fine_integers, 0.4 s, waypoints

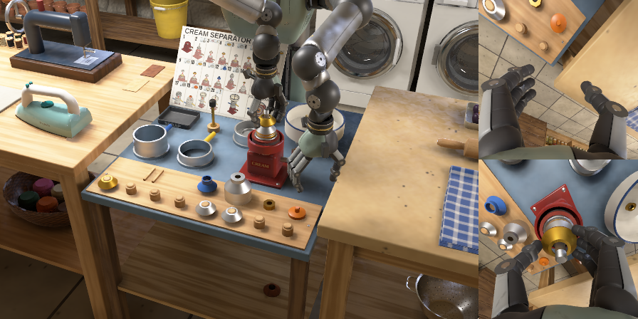R 441 133 192, -2 1 -100, -90 43 2, 54, tips 0 -35 145, 23 29 146, 0 37 147, -23 30 146. L 688 350 205, -1 0 -100, -55 83 1, 76, tips 0 47 145, 23 -46 146, 0 -46 146, -23 -46 146. Base. Camera 1735 573 1010, -76 -31 -58, -37 93 -1
44126,13297,19214,16722,-26408,-293,5414,0,-3481,14502,2303,2949,14594,0,3703,14695,-2303,3012,14631,68819,35039,20492,9002,-29959,-56,7569,0,4721,14485,2303,-4553,14644,0,-4618,14648,-2303,-4554,14621,0,0,0

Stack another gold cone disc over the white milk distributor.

44065,13317,16681,16745,-26419,-311,3914,0,-2645,14383,2303,2781,14552,0,2800,14584,-2303,2771,14636,68805,35056,20489,9001,-29960,-53,7596,0,4819,14480,2303,-4543,14636,0,-4667,14695,-2303,-4591,14621,6,6,0
